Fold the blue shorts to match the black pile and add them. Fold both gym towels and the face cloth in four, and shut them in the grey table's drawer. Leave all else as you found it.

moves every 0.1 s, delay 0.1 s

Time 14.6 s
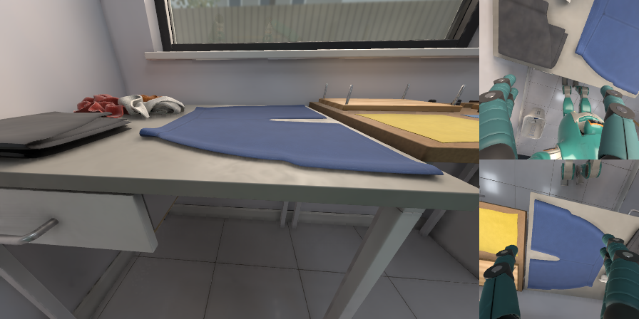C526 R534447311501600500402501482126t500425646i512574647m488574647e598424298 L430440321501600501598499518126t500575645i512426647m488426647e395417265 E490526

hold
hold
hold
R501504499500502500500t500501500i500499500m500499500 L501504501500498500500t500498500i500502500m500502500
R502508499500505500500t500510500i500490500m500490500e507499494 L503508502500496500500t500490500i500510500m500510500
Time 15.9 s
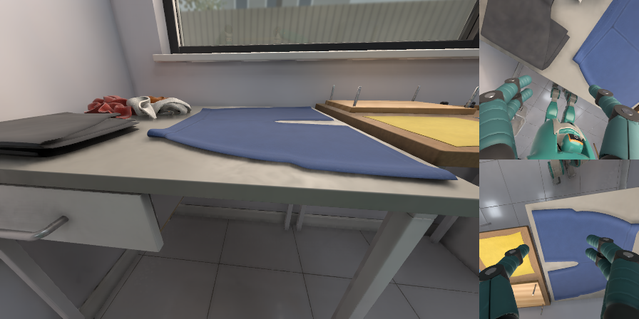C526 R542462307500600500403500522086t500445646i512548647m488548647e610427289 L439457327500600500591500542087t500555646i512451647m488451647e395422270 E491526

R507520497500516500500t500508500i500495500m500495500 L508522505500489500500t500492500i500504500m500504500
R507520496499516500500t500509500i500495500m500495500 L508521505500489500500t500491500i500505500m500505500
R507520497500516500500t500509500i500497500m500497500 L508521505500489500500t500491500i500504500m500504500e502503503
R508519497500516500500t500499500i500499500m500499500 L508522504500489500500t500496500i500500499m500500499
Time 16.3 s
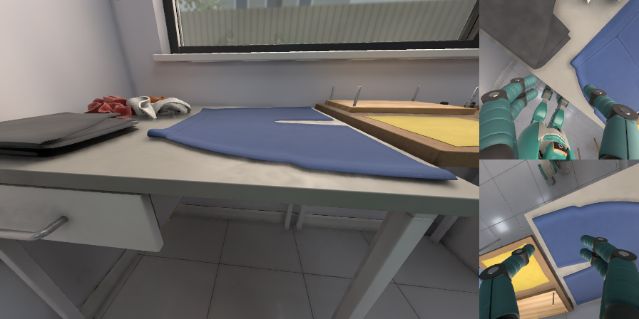C526 R545471306500600500411500545069t500454646i512540647m488540647e614430286 L443466330500600500583500556070t500546646i512459647m488459647e396425273 E491526

R508519497500516500500t500505499i500492499m500492499 L508521504500489500500t500495499i500507499m500507499
R507519497500516500500t500503500i500499500m500499500 L508521505500488500500t500498500i500501500m500501500
R507519497500516500500 L508521505500489500500t500492499i500507500m500507500
R507519497500516501500t500505500i500498500m500498500 L507521505500489500500t500498500i500499500m500499500
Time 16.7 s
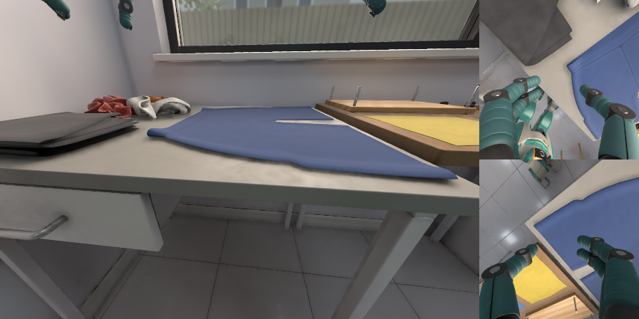C526 R548479304500600500424500565061t500459645i512536647m488536647e618432283 L446475332500600500572500570061t500541646i512463646m488463646e397427275 E491526

R507519497500516500500t500502500i500501500m500501500 L507521505500489500500
R507519497500516500500 L508520505501489500500i500497500m500497500
R507519497500516500500 L508521505501489500500
R508520497500516500500 L508521505500489500500
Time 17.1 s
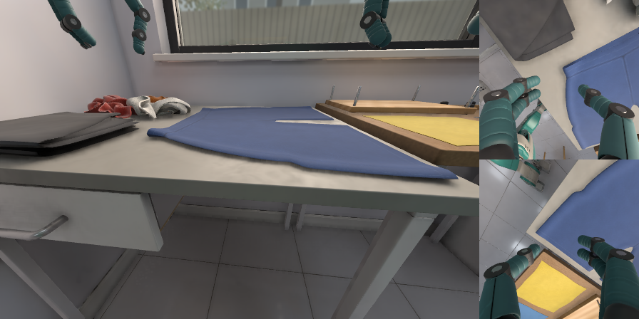C526 R551487303500600500442500581059t500461646i512537647m488537647e622435280 L449484334500600501559500581059t500539646i512463646m488463646e399430278 E491526

R508520497500516500500 L508521504500489500500
R508519497500516500500 L508522505500488500500
R507519497500516500500 L508522505500488500500e506506507
R507520497500516500500 L508522505500489500500e507505507
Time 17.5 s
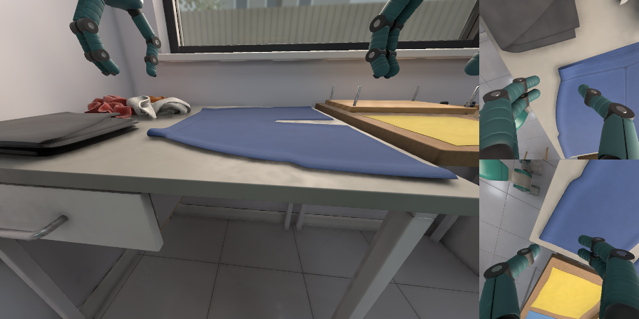C526 R554495302500600500463500593059t500461646i512537647m488537647e625437277 L453494336500600500544500590060t500539646i512462646m488462646e401433281 E491526

R508521496500516501500 L508522505500489500500e507506507
R508521496500516501500 L508523505500488500500
R508521497500516500500 L508523505500488500500
R508522497500516500500 L508524505500489500500
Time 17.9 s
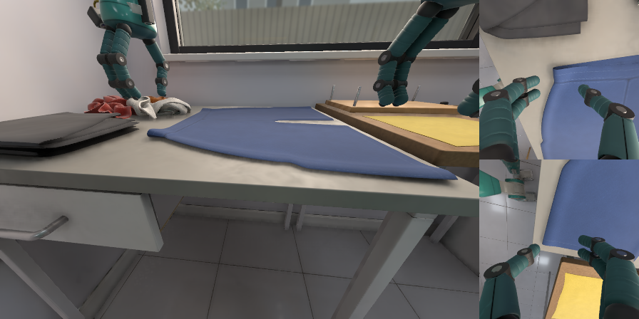C526 R558505300500600500487500599059t500461646i512537647m488537647e627439273 L456504338500600500528500596060t500539646i512462646m488462646e404436284 E491526

R507519497500514500500 L508521505501490500500
R506516497500512500500 L507518504501491500500
R505513498500509500500 L505514504500493500500
R504509499500506500500 L504510503500495500500
